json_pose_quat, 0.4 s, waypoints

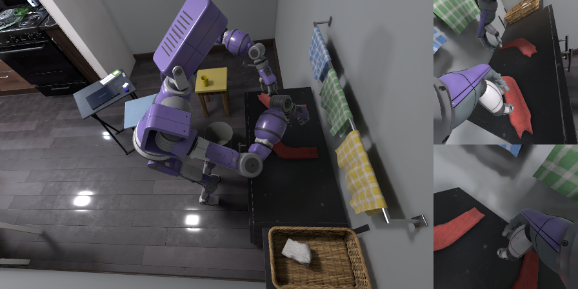R 582 47 894, -2 11 -99, 99 15 0, 32, tips 15 23 124, 21 70 125, 4 70 125, -13 71 121. L 463 270 882, 0 -1 -100, -58 81 -1, 32, tips 15 -24 124, 21 -70 125, 4 -71 125, -13 -71 122. Base. Camera 338 -596 1750, -14 52 -84, 99 3 -15
{"right": {"position": [0.582, 0.047, 0.894], "rotation": [0.043, -0.651, -0.757, -0.039], "gripper": 0.032, "thumb": [0.015, 0.023, 0.124], "index": [0.021, 0.070, 0.125], "middle": [0.004, 0.070, 0.125], "ring": [-0.013, 0.071, 0.121]}, "left": {"position": [0.463, 0.270, 0.882], "rotation": [0.001, -0.305, 0.952, -0.004], "gripper": 0.032, "thumb": [0.015, -0.024, 0.124], "index": [0.021, -0.070, 0.125], "middle": [0.004, -0.071, 0.125], "ring": [-0.013, -0.071, 0.122]}, "base": [0.000, 0.000, 0.000]}

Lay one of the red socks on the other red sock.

{"right": {"position": [0.632, 0.166, 0.849], "rotation": [0.055, -0.660, -0.748, -0.050]}, "left": {"position": [0.456, 0.297, 0.848], "rotation": [0.000, -0.269, 0.963, -0.001], "thumb": [0.015, -0.023, 0.124], "middle": [0.004, -0.070, 0.125]}}
